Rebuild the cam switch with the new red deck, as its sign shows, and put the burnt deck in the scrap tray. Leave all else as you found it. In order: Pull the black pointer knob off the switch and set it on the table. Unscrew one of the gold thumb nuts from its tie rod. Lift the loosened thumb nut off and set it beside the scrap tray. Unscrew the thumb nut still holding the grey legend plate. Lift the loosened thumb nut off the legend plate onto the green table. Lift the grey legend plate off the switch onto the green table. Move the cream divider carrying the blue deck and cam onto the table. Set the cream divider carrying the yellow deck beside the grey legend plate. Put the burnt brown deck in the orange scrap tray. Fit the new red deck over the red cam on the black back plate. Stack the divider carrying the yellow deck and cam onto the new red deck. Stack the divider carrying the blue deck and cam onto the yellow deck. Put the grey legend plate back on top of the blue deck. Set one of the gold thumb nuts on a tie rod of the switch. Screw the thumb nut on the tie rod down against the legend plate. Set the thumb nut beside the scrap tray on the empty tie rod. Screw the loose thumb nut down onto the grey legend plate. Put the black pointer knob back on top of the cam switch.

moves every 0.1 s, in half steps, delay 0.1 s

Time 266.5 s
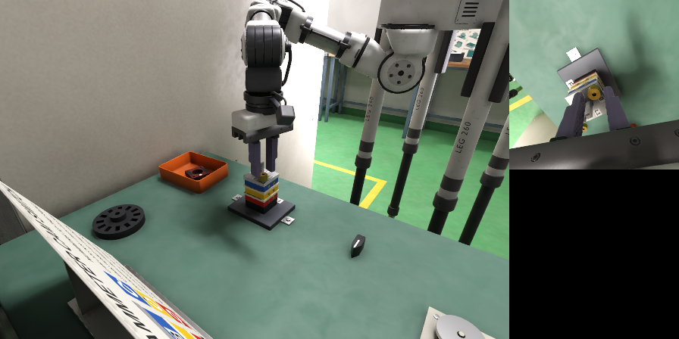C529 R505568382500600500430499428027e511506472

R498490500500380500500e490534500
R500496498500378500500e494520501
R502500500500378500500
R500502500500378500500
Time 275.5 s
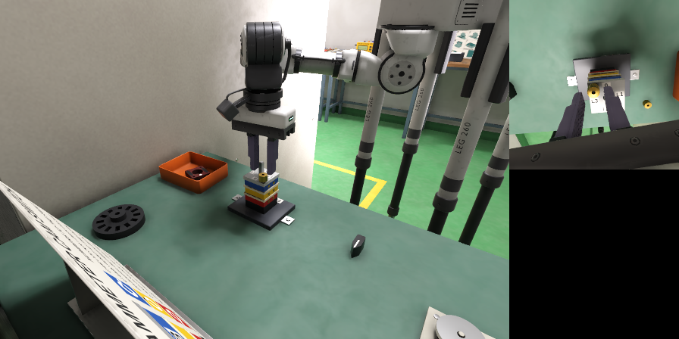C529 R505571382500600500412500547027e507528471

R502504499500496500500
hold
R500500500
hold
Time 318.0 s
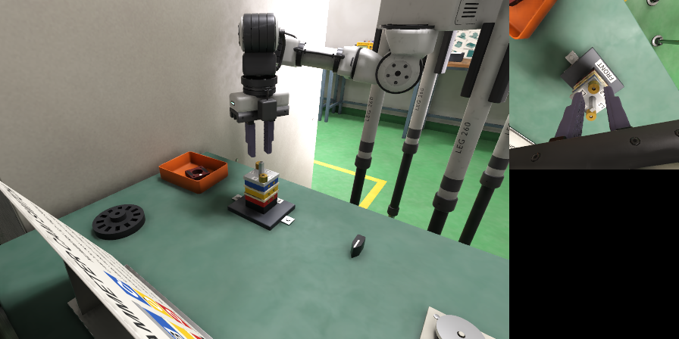C529 R503566395500600500579500562028e511523484

R500500502500378500500e503484503
R500500500500378500500
R500500500500378500500
R500500500500378498500e500494498
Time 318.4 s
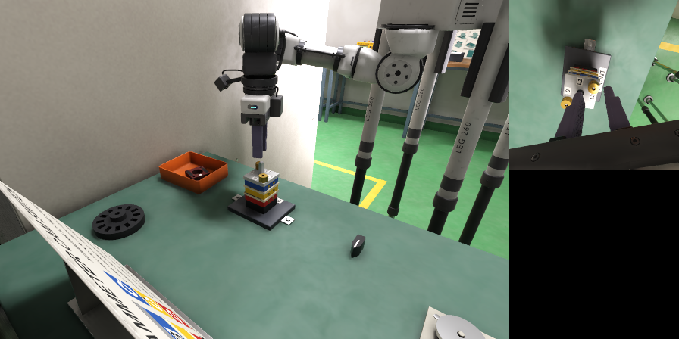C529 R503566395499600500512500599028e511521485

R500500500500378498500e503486505
R500504500500378500500
R500514500500382500500
R500532500500408500500
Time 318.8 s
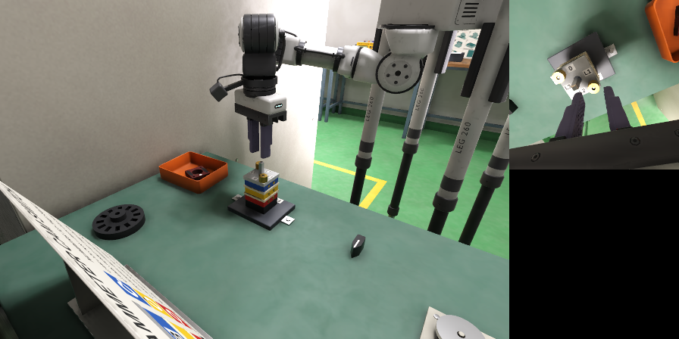C529 R503567395500600500423500564028e511523485

R500544500500438500473
R502532500500470500500
R500512500500490500500
hold
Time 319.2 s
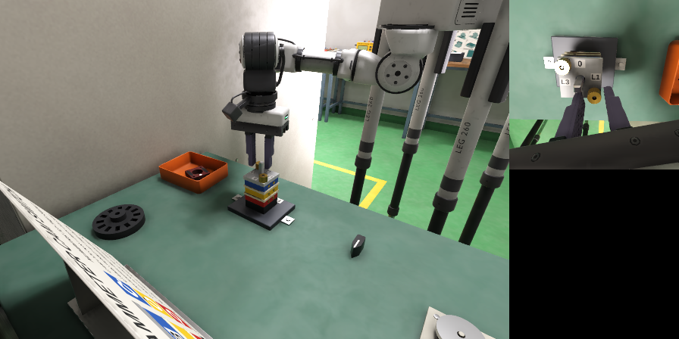C529 R503574395500600500408500539017e511528485

hold
hold
R500500500500508500500
R500500500500550500500
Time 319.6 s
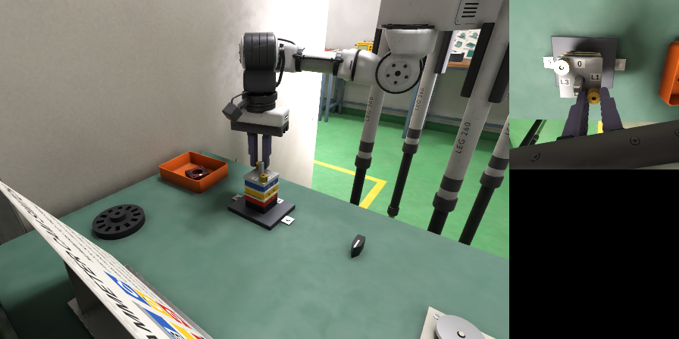C529 R503574395500600500408500540017e511528485

R500500500500596500500
R500500500500618500500
R500500500500622500500
R500500500500622500500
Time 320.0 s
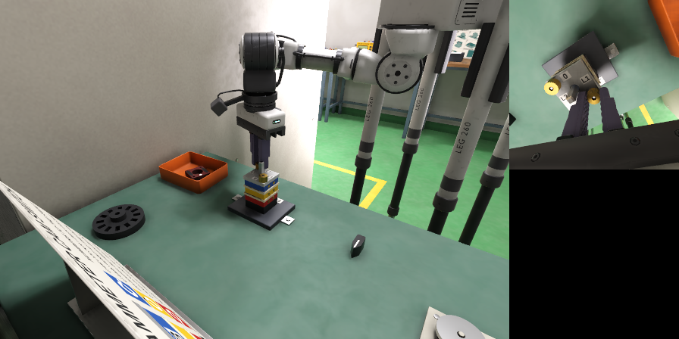C529 R503574395500600500454500589017e511525485

R500502500500622500500
R500502500500622500500
R500502500500622500500
R500502502502622500500
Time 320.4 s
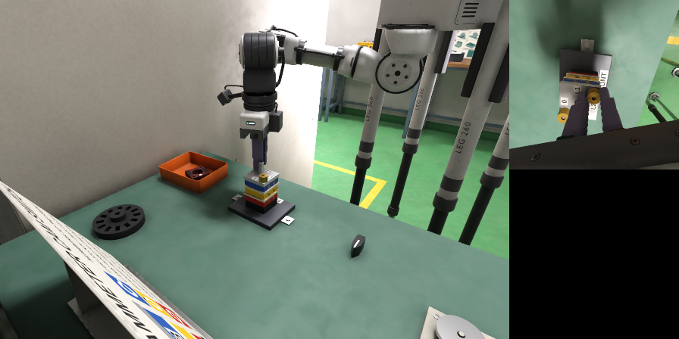C529 R503574395500600500551500586017e512520485

R500500502502624500500
R500500502502624500500
R500500502502622500500
R501500502502622500500
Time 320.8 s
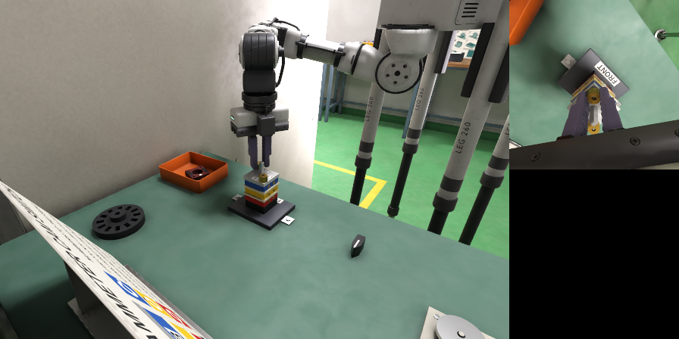C529 R503574395500600500597500525017e512516485

R501500502502622500500e504478499
R501500502500622500500
R501500502500622500500
R501500502502622500500
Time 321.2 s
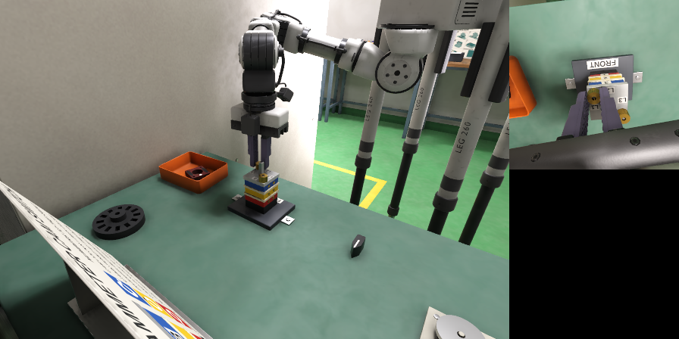C529 R503574395499600499573500431017e514509485

R503500503502622499500
R503500503500622498500e505482495
R504500501500622500500e500500500
R504500501500622500500
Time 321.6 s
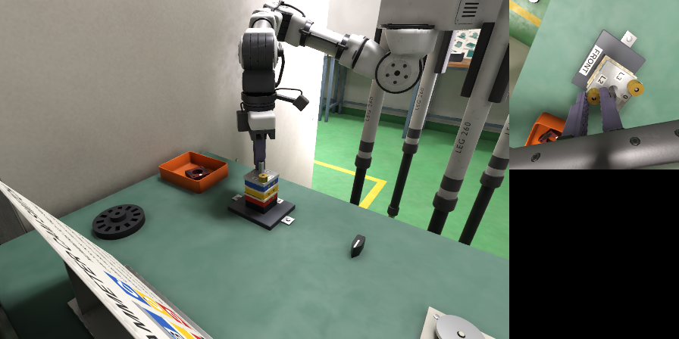C529 R503574395499600500503500400017e515505485

R504500501500622498500e498506500
R504500501500622498500e498506500
R502500500500614498500
R502500500500574498500
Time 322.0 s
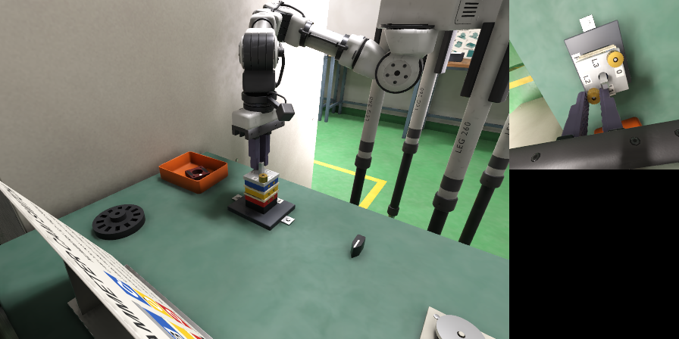C529 R503574395499600500424499435017e515505485

hold
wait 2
R502500499500500500510
hold
hold
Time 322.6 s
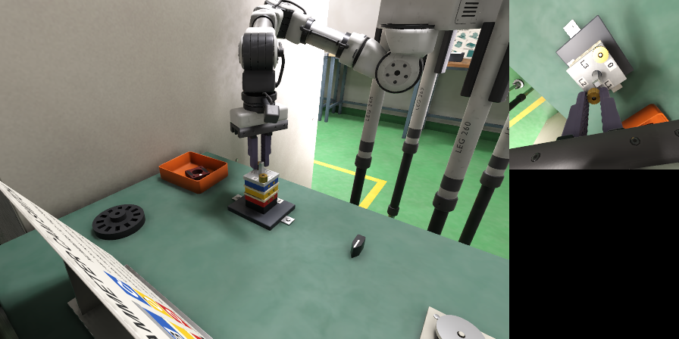C529 R503574395499600500411499454017e516502484

hold
R500500500
hold
R500488500500484500500
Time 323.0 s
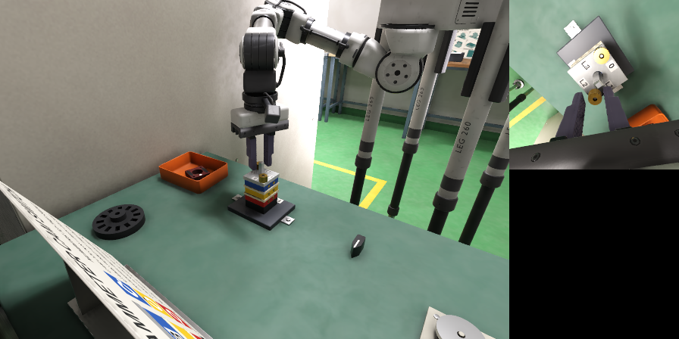C529 R503574395500600500411500453027e516502484

R500464500500454500500
R500456502500422500500e499510504
R500468502500398500500e495522505
R498486500500384500500e489534502
